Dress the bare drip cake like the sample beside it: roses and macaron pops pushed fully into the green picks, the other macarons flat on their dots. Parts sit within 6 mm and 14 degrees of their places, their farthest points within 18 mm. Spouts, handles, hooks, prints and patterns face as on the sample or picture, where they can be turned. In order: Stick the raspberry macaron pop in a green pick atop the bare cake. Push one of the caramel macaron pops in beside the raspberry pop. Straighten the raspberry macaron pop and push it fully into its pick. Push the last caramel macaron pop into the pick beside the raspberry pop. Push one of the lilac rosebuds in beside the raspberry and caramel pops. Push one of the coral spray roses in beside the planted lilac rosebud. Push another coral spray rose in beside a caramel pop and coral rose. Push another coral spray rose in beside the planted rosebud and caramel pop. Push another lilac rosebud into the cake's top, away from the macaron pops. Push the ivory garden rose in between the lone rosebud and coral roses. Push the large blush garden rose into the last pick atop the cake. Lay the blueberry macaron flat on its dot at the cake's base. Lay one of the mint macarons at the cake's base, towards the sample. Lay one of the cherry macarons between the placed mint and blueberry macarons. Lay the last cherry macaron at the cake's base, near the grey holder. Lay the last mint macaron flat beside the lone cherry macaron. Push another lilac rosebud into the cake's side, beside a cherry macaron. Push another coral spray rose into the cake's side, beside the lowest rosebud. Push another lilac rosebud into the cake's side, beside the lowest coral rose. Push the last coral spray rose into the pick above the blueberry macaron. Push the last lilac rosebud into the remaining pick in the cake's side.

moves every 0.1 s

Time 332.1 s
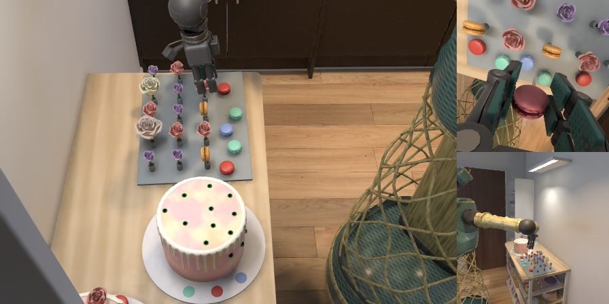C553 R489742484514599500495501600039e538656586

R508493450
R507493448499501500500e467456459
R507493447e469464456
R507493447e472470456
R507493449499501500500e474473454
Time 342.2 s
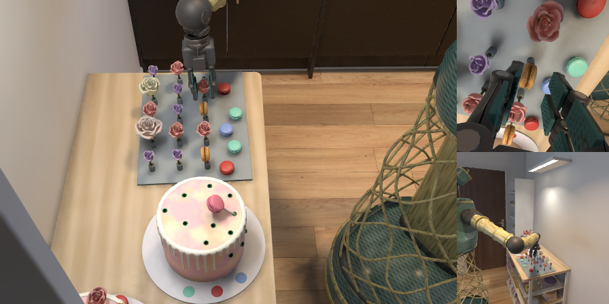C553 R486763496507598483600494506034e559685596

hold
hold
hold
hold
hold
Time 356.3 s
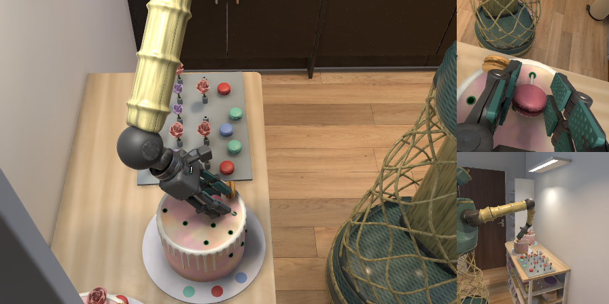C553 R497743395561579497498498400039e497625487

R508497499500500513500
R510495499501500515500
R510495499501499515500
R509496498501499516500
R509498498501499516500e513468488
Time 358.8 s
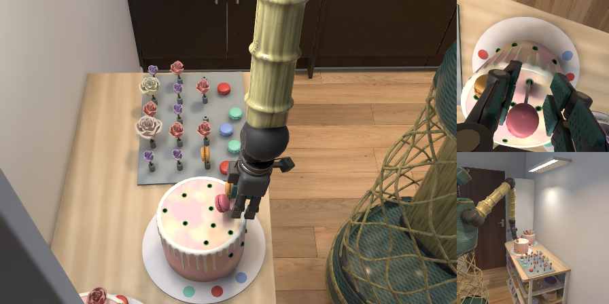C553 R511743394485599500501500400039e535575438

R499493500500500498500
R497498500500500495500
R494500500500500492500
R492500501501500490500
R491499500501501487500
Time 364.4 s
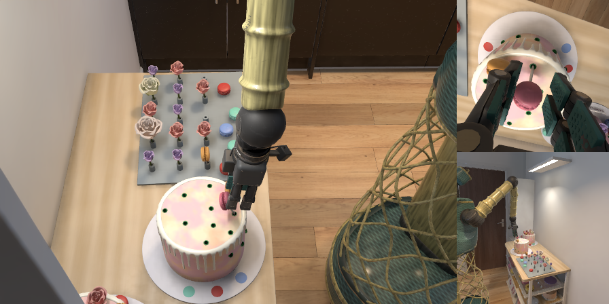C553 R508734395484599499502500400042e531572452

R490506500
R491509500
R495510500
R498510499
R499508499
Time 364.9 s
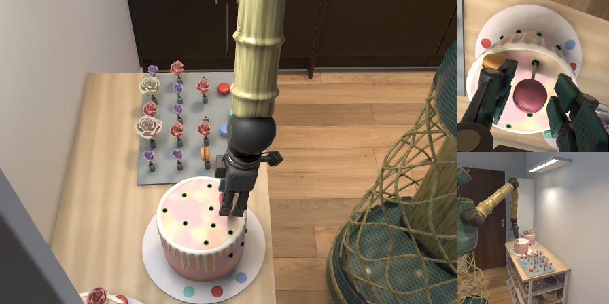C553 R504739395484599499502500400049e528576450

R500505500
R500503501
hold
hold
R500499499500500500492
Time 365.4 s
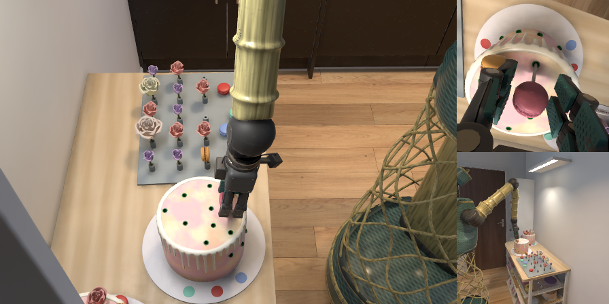C553 R504741395484599499502500400049e528577448

Re498501503
hold
hold
hold
hold
hold
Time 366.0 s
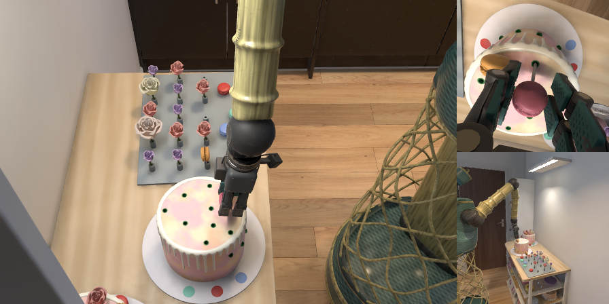C553 R504740394484599499502500400041e527577449

R500500500500500500497
R500501500
hold
hold
hold
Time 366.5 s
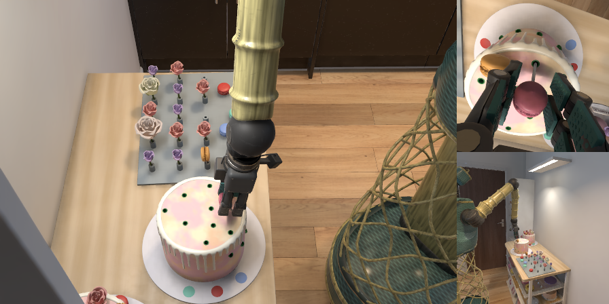C553 R504741394484599499502500400038e527577449

R503500501
R505499501
R506498500
R506498499
R507499500
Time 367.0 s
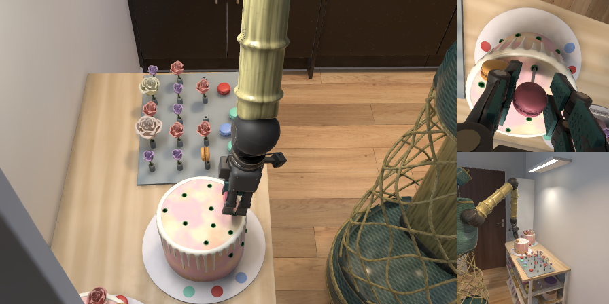C553 R506740395484599499502500400038e529576448

R507499500
R506499500
R505500500
R503500500
hold
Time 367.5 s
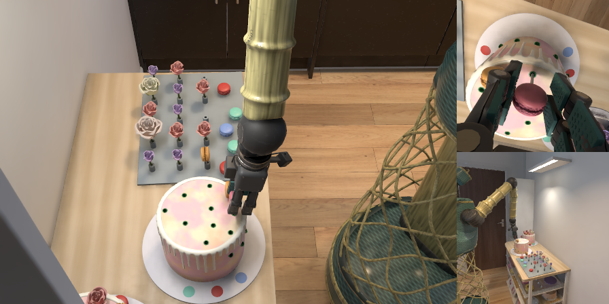C553 R509740395484599499502500400038e531575446

hold
hold
R500501500
R500503500
R500505500e498504497
R500505499e498504497
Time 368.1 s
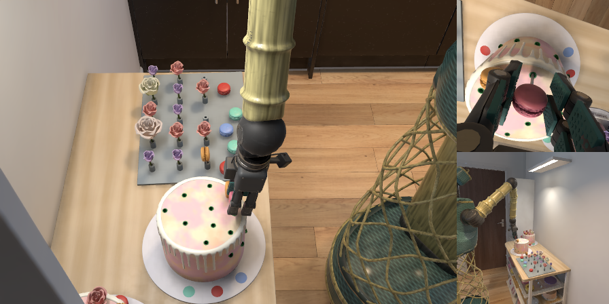C553 R509741395484599499502500400038e531575445

Re498503498
R501501500
hold
hold
hold
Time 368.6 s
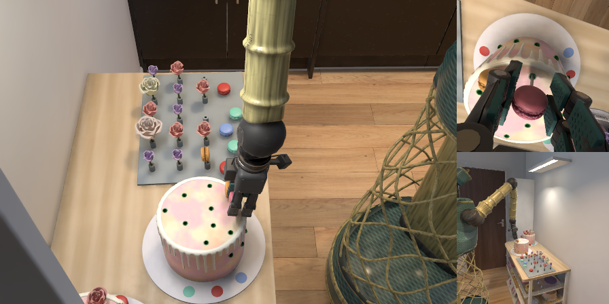C553 R509742395484599499502500400038e530576444

R500500500500500500507
hold
hold
hold
R500495500500500499500
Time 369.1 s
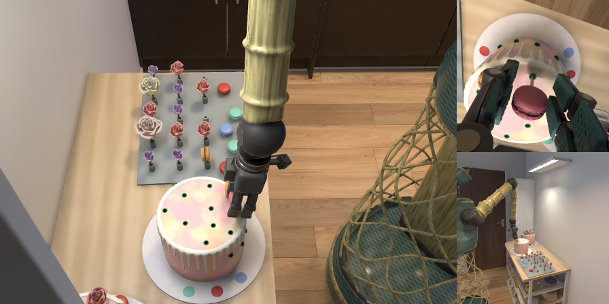C553 R509742395484599500502500400045e530576444

R501483500501500495500
R498474500501500492500e475506560
R491474501500500489500
R489481501500500490500
R493491500500500494500
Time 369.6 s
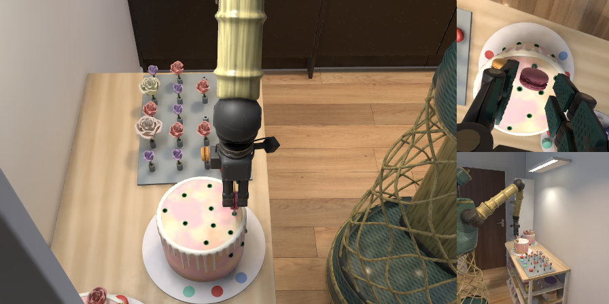C553 R506731395499600500502500400045e519580470

hold
hold
R502499499500500500462
hold
hold
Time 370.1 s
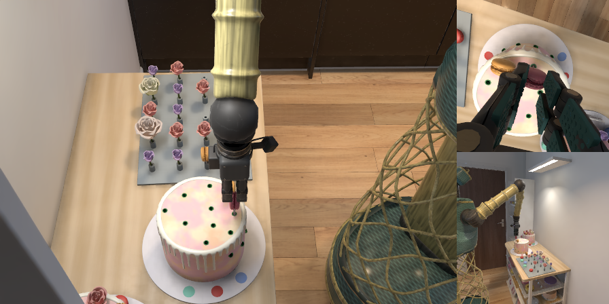C553 R506731395500600500502500400010e518581472

hold
hold
hold
hold
hold
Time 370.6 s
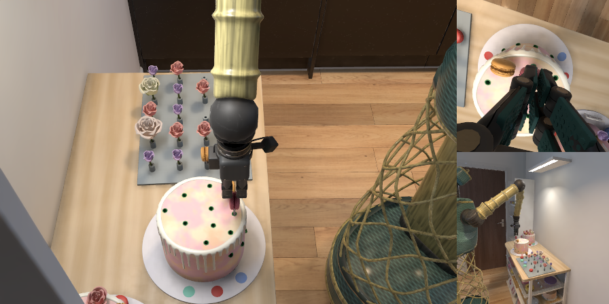C553 R506731395500600500502500400004e518581472

R500500500
hold
hold
R500500501
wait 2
R501508499
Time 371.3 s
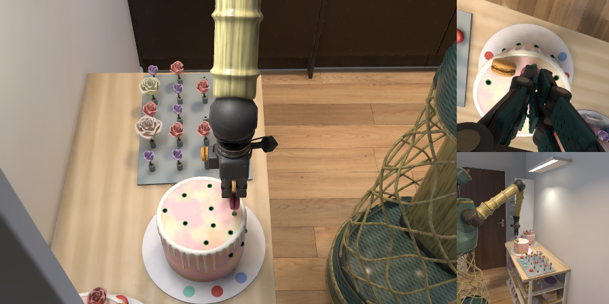C553 R506731395500600500502500400004e518581472

R501517499
R500521499e494511489
R500521500e494511490
R500519501e495510490
R500513501e497506493
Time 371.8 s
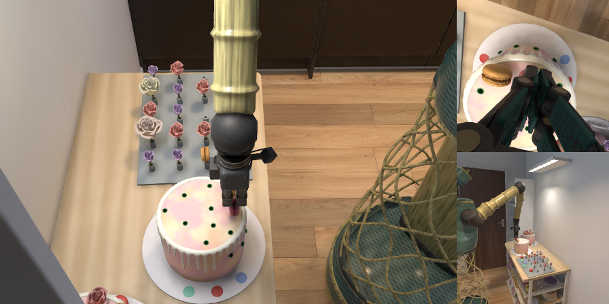C553 R506740395500600500502500400002e516586466

R500507500e498503496
Re499501498
hold
R500502500
R500501500500500500512
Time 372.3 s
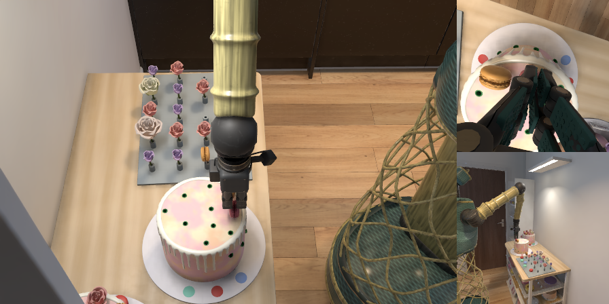C553 R506742395500600500502500400004e515587465

R500494500
R500486500
R500480501499497501500e504491516
R499479504499493501518
R496484511499488500500
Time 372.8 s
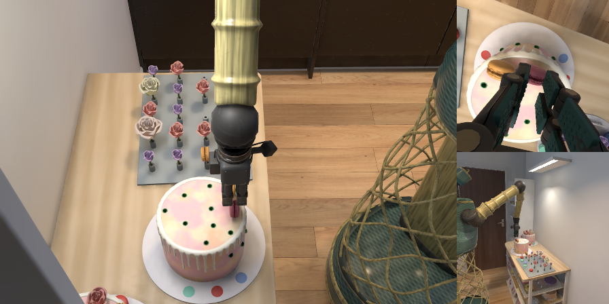C553 R506735396499600499507499400028e517584472

R494491518498483500500
R493498522498482500500
R492501524498481501500e493509537
R493504525498481501500
R492506526498481501500
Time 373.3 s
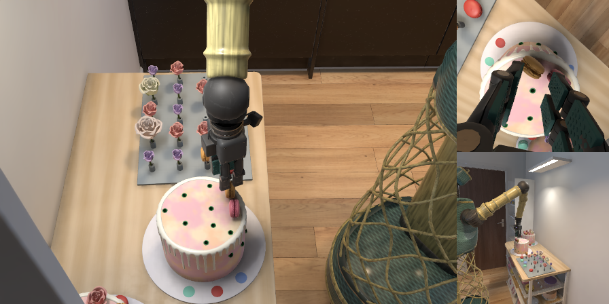C553 R502733408500600495540496409034e514587491

R492507526498482501500
R492508526497482501500e495515538
R492508526498482501500e496517539
R491509528498481501500e497518539
R491509527498481501500e499518538
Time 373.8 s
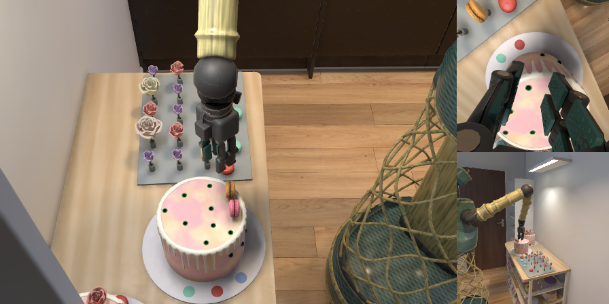C553 R497738422501600491569493428034e511595512

R491508526498481502500e500519537
R492509527498481502500e502518537
R492509527498482501500e503518537
R492509526498482501500
R492510526498481501500
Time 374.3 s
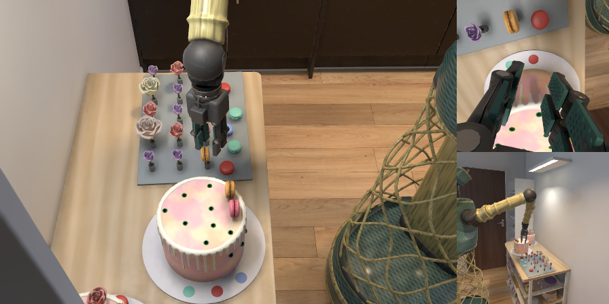C553 R492742437503599487590492457034e512606532

R493512526498481501500
R493513525498481501500e506522532
R493515522498481502500e505524528
R494519520498482502500
R496523515498484501500
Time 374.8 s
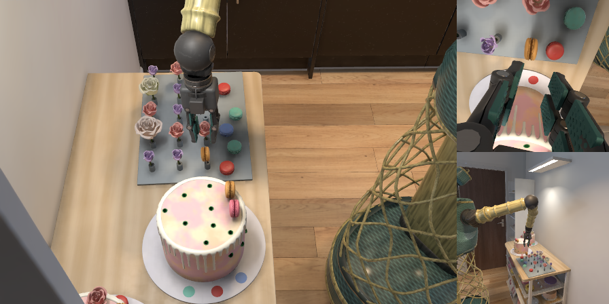C553 R488751450506599484599493493034e515618548

R497526510498486501500
R499523504499491501500
R501517499
R502508498e496504495
Re499504500
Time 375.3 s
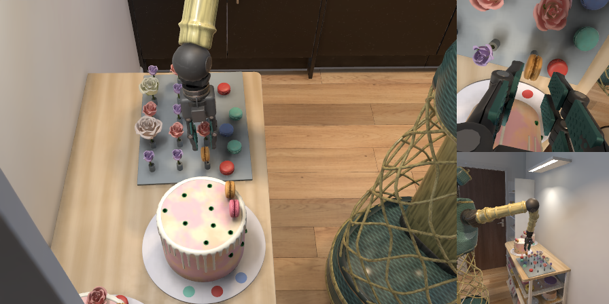C553 R487761452507598484600494507034e512624547

hold
hold
R500506498499500502500
R500514497499500503500
R501523496
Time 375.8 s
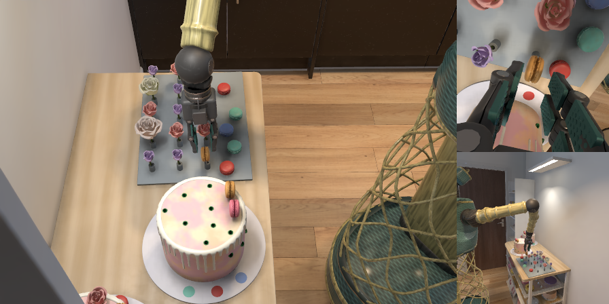C553 R487763452506598483600496507034e511625545

R501528495500500502500e488509481
R501523496
R502515498
R502506499
hold
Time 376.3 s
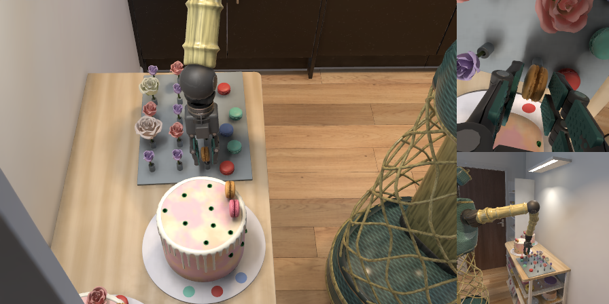C553 R488775450504598482600498507034e507628538

hold
R501499500500500500486
hold
hold
hold
hold
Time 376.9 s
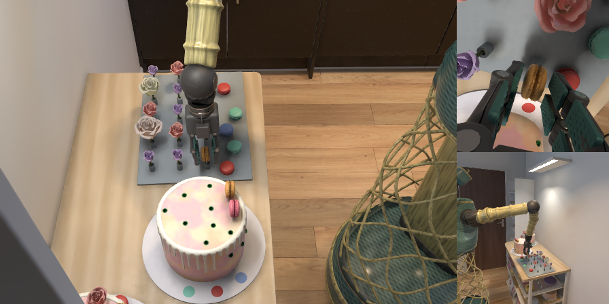C553 R488775450504598482600498507034e507628538

hold
hold
hold
hold
hold
R500494499
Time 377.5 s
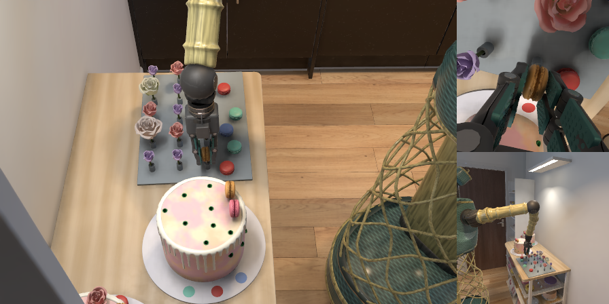C553 R488775450504598482600498507023e507628538

R500488499
R500484500
R500482500
R500479499e507493511
R500477499e508494512
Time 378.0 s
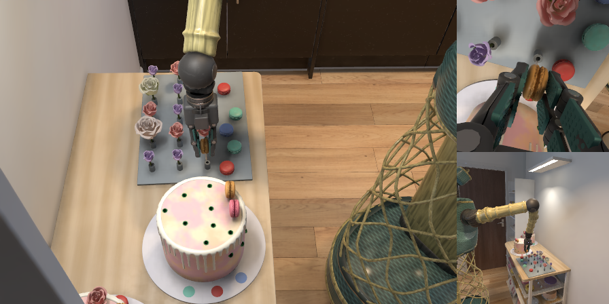C553 R488765450503598482600498507023e510624543

R501472499e510491514
R501465499e513488516
R501456496e515483517
R502450493e515482514
R504450484501501500500e510479504
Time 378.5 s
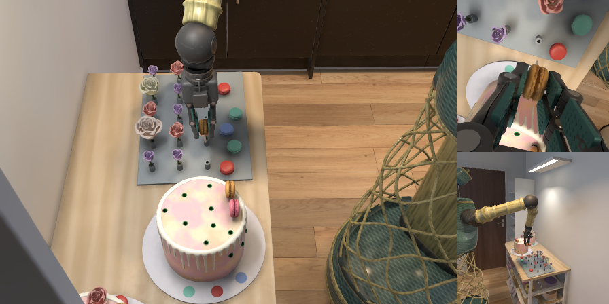C553 R488745449503598482600498506023e517617551

R507454474e504477491
R508462464e497474476
R510470456500501500500e493473465
R512480451e489477457
R513485448e488480452
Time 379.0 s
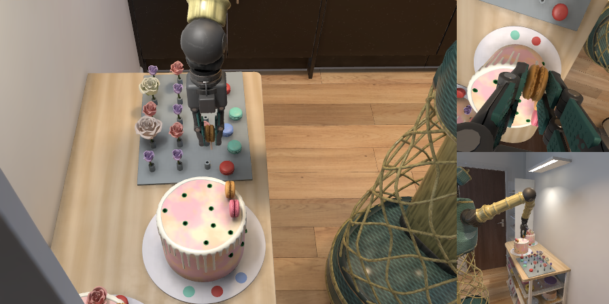C553 R494726426502599483600499504023e516603537

R513488448e489483451
R512488448499501501500e491485451
R512489447e493486450
R512490447e494488450
R513493447499501500500e495491449
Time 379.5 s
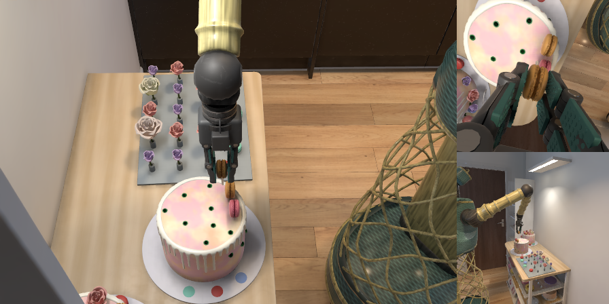C553 R500721401501599483600499504023e511594508

R512498449e496494449
R509512459500501501500e495502453
R506524472
R503525486499501500500
R500518497
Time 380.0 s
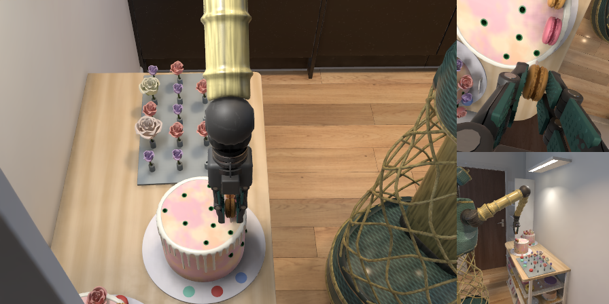C553 R504728381500599484600500502023e508595485

R500509502
hold
hold
hold
R500508498500500501500
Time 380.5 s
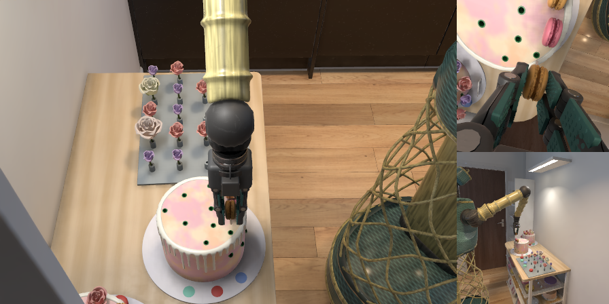C553 R504730382500599483600500502023e508596485

R500516497500500502500
R500519497
R501518498e496509491
R501518500
R500519501
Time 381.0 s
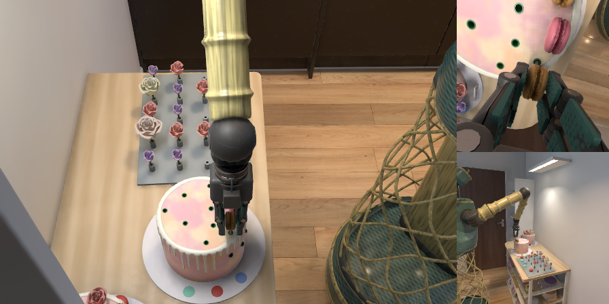C553 R504740381499599483600502502023e507600478

R500519500
R500519499
R500516500
R500513500
hold
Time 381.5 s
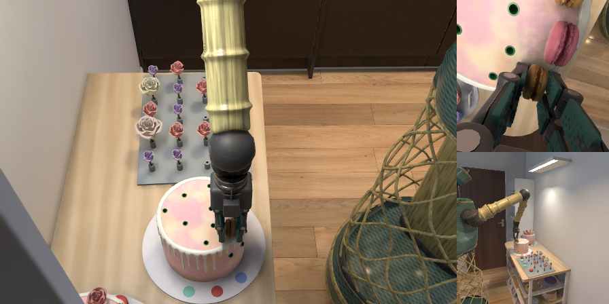C553 R504748381499599483600501502024e505603473

R500503500
hold
hold
R500502500500500500510
R500501500500500500505
hold
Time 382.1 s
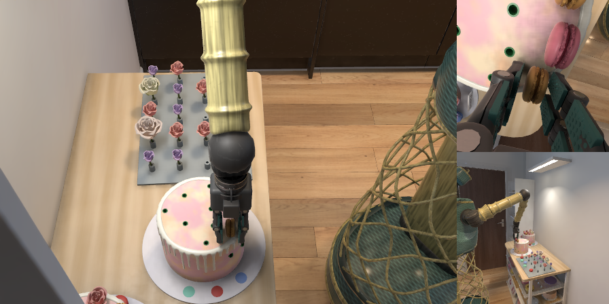C553 R504749381499599483600501502030e505603473

hold
R501496500e499500504
R500489500e500497508
R500482500e503492510
R501476500e505489512
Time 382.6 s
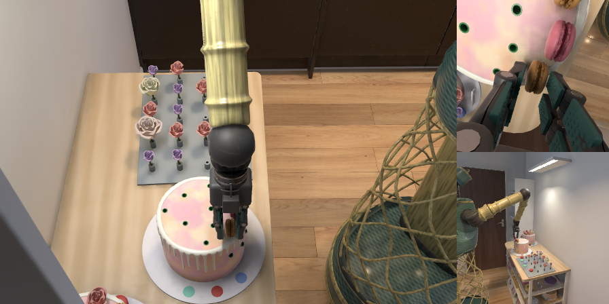C553 R504743381499598483600501502029e506602476

R500473503500497500500e504490518
R496471508500493500500e502492527
R492478519500489500515e499500537
R487490532501485500500e496510546
R484500541501482500500e495518551
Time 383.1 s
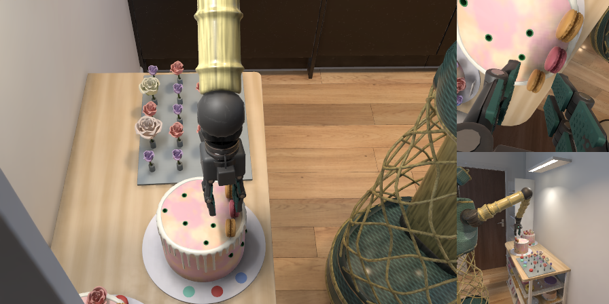C553 R500732391502599483598502521044e506600493

R482506545500481500500e497520553
R482509546500481500500e499521551
R483510546501481500500e500524548
R482511546501481500500e502524547
R482512546500482500500e505522545
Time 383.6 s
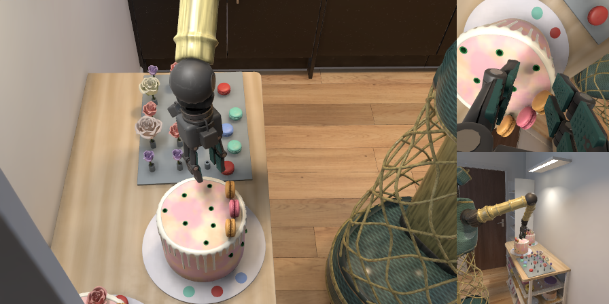C553 R490738417508599485584501554044e506612521

R482511546500482500500e507521542
R482510546501481500500e508520539
R482511546501481500500e509520537
R482511546501481500500e510520535
R482511546501481500500
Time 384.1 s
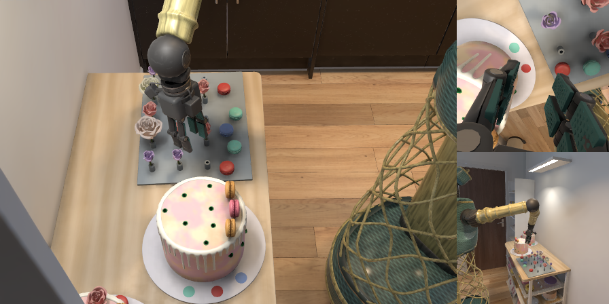C553 R479744442513599489560501580044e510624543

R482511546501482500500
R482511546501482500500
R482510546501481500500e512518527
R482510546500481500500
R482511546500481500500
